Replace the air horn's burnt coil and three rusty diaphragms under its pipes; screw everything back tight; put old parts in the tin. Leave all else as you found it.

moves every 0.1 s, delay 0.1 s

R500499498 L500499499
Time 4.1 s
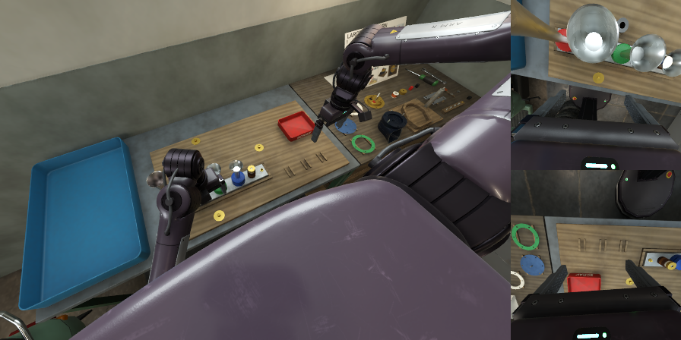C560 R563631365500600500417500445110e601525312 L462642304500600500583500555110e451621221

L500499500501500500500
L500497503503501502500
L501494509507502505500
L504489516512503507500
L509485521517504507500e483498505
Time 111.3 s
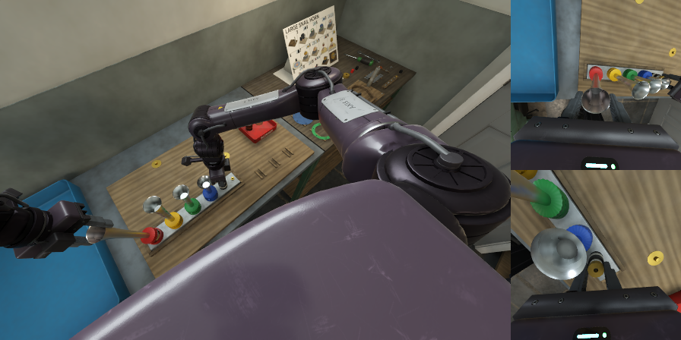C560 R467665334500600500480500598029e536569339 L404623276516598514572479567049e378536196

L505500503497500504500
L507499505496499505500
L508499506496499505500
L510499507495500505500
L511499508495500506500
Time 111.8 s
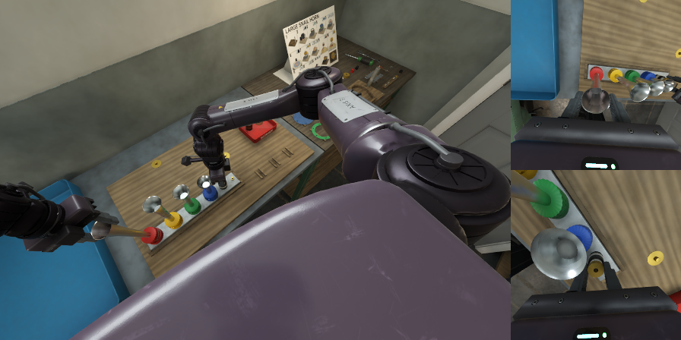C560 R467664334500600500480501598029e536569339 L406623279510599509572486568049e378532205

L512499509495499506500
L511499509495499505500
L508499507497500503500
L506500504500500502500
R503500500501500500500
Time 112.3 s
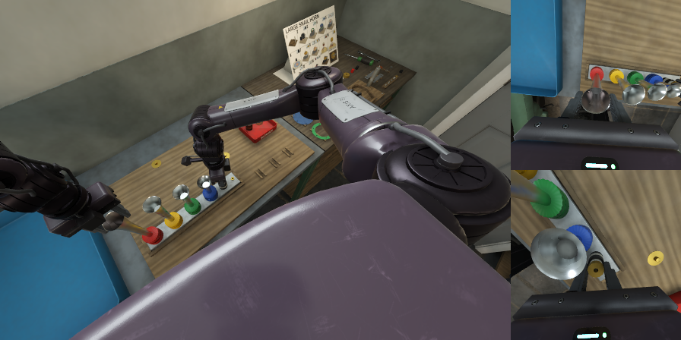C560 R467664333500600499480501598029e536569339 L411623283500600500572500569049e380528221

hold
L502500499500500500500
hold
hold
hold
R503500499501503500500 L501500499500504500500
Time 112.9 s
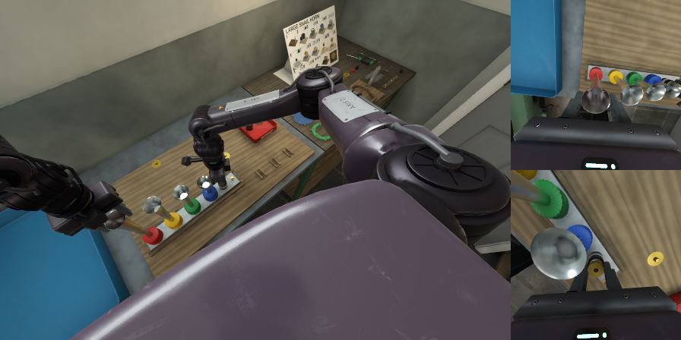C560 R467664334500600500480500598029e537569339 L412623284500600500572500569049e381528222

R503500500501517500500 L501500499500522500500e502495503
R503500499500533500500 L502500499500541500500
R503500499500540500500e497502499 L502500499500550500500
R503500499500542500500e496499500 L502500499500552500500
R503500499500542500500 L502500499500552500500
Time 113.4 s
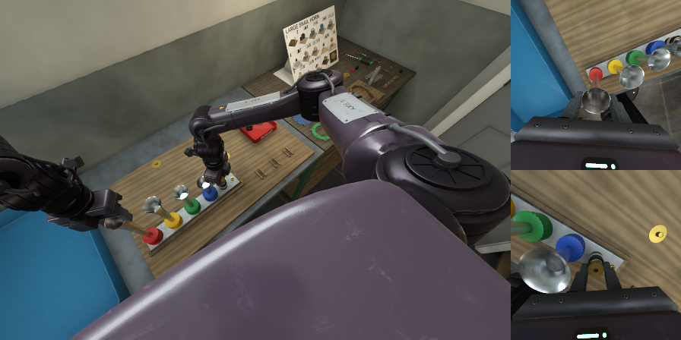C560 R467665334500600500521500598029e537571339 L412623284500600501597500523049e381526222

R503500499500541500500e497499500 L502500499500552500500e503493503
R503500499500541499500 L502500499500551500500
R503500499500542499500e496499500 L501500499500551500500
R503500499500541500500e496498500 L501500499500552500500
R503500499500541500500 L502500499500552500500e500501503
